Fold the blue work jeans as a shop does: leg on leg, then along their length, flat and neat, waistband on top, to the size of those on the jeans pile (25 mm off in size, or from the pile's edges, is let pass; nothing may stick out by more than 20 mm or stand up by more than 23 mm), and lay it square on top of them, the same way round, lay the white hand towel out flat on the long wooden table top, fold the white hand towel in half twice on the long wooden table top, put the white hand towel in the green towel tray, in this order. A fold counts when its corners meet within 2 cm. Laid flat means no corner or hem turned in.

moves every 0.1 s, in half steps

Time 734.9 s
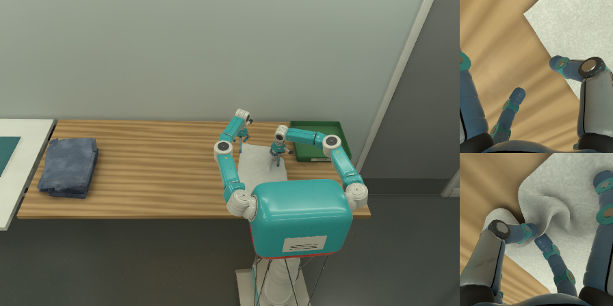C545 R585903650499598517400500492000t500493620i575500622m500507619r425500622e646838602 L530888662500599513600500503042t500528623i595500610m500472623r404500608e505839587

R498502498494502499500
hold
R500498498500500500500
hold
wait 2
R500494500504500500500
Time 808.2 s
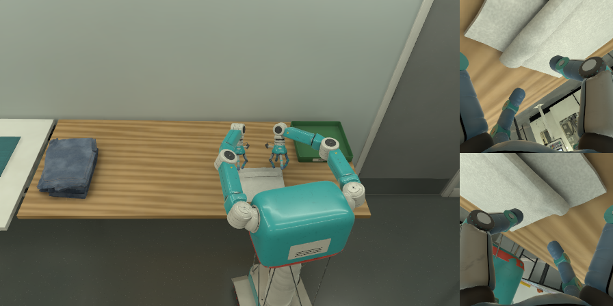C545 R584892615502584445600500503043t500472623i596500609m500528623r404500608e644844604 L526893611502584445600500503043t500528623i596500609m500472623r404500609e508838571

R494500485510500501500t500491500m500509500 L507500487510500501500t500509500m500491500
R490502477516500500500m500508500 L510502479516500502500m500492500
R487504471520500502500 L515504472522500502500
R484508465528500501500 L517506468528500501500
R484510463532500501500 L519510466532500501500
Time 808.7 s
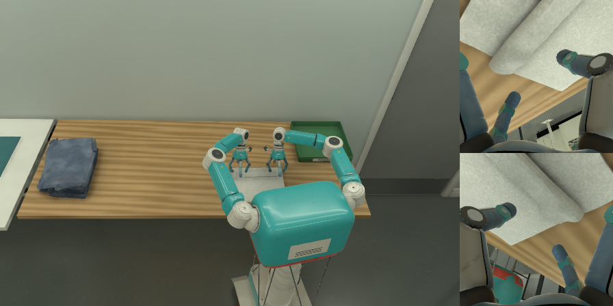C545 R581894609502593463600500503060t500463623i596500609m500536623r404500608e649842605 L529895605500593463600501503060t500537623i596500609m500464623r404500609e494831566

R486512465534500502500 L517514466534500502500
R489514471534500502500 L515516470534500502500e454470467
R493516475530500503500e504478500 L510516477532500501500
R498518480524498503500e504484500 L504518479526500499500
R501520486520498502500 L500520484520498500500
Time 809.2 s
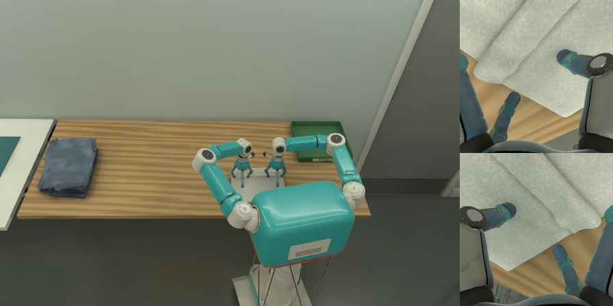C545 R579899603500599490600501504060t500463623i596500609m500537623r404500608e651837605 L532900599500600490600500504060t500537623i596500609m500463623r404500609e482825558

R503522488516498500500 L501524488516496500500
R501520490512498501500 L501520492512498501500
R501514494510498501500 L501514494510498501500
R502510496506498501500 L502510496508498501500
R500506498504498500500 L500506498
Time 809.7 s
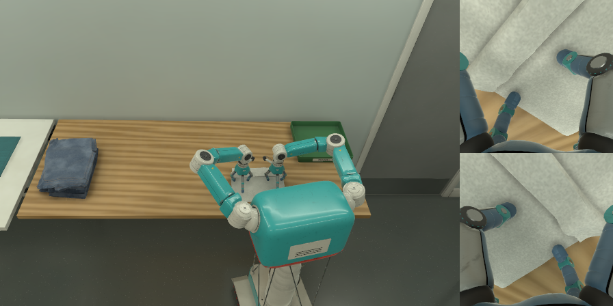C545 R579904602499600499600501506060t500463623i596500609m500537623r404500608e651838605 L532905598499600500600501506060t500537623i596500609m500463623r404500609e479825556

L500502498502500500500
hold
R502498498
hold
hold
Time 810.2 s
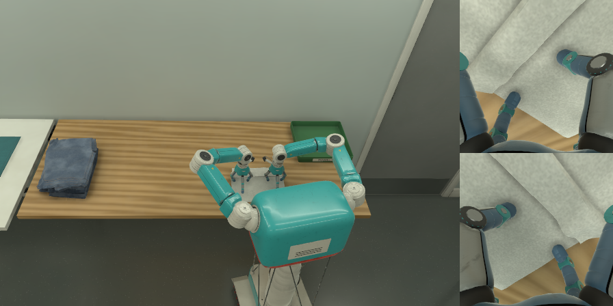C545 R579904602500600500600500506060t500463623i596500609m500537623r404500608e650838605 L532906598500600501600500506060t500537623i596500609m500463623r404500609e479826556

R500498502 L500498502
R501498506 L501498506
R499498510 L501498510
R499496514 L499496514
R500496518 L498496518
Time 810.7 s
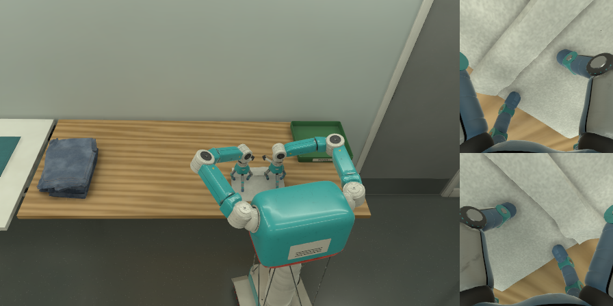C545 R579904604500600500600500506060t500463623i596500609m500537623r404500608e650838605 L532906601500600501600500506060t500537623i596500609m500463623r404500609e480826557

R500498522 L500498520
R500498522 L500498522
R498496522 L501496524
R498496522 L499496524500500500500
R499498524 L498496522
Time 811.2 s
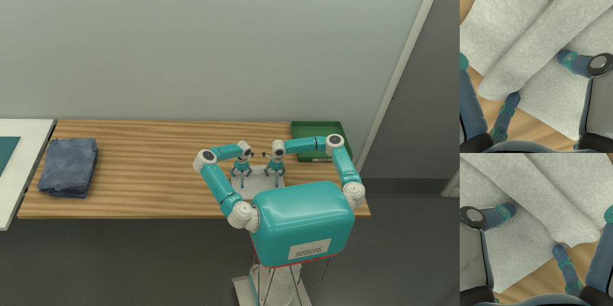C545 R578904611500600500600500506060t500463623i596500609m500537623r404500608e650838605 L531906608500600500600500506060t500537623i596500609m500463623r404500609e483828559

R500498522502500500500 L500496520
R500498520 L500496520
R500496518 L500498518500500500500
R499498514 L499498514
R499498510 L501496508
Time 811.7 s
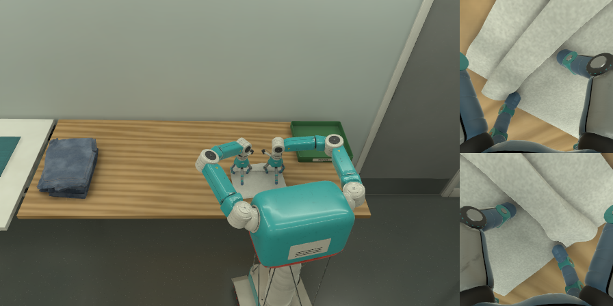C545 R578904616500600500600500506060t500463623i596500609m500537623r404500608e649839605 L531905613500600500600500506060t500537623i596500609m500463623r404500609e486829561

R501498506 L501496506
R500496502
hold
Rm500501500
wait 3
R500496498
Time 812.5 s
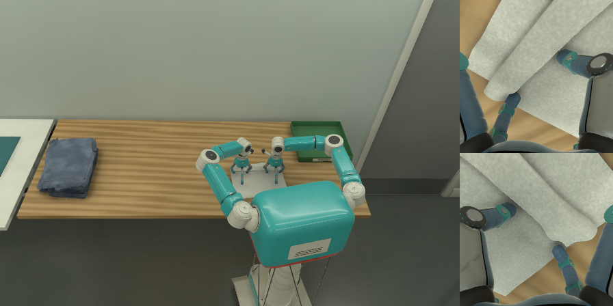C545 R578904617500600500600500506060t500463623i596500609m500537623r404500608e649839605 L531905613500600500600500506060t500537623i596500609m500463623r404500609e486830562

R500494500
L500496500
R500494502 L500496502
R500496504 L500496504
R501496506m500499500 L500496504
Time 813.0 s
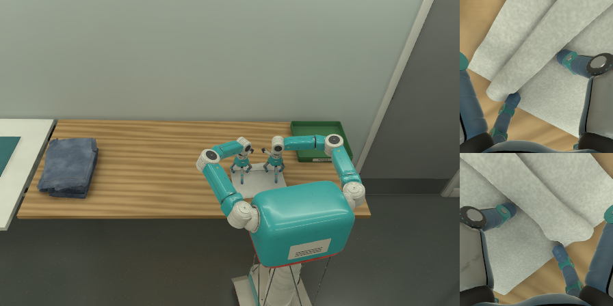C545 R578904618500600500600500506061t500463623i596500609m500537623r404500608e649839605 L531905614500600500600500506060t500537623i596500609m500463623r404500609e486830562

R499498508 L499498506
R497498512 L497498510
R498498516 L497498512
R498496518 L497496512
R496496521 L497496512
